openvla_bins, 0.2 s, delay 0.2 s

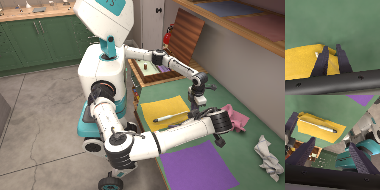R 171 122 763, -23 16 96, -88 40 -28, 94. L 309 112 1034, 8 74 67, 21 64 -74, 22. Base. Camera 812, -1 -75 -66

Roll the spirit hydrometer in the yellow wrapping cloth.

121 134 140 120 124 104 154 127 129 128 128 136 135 43 128 128 128
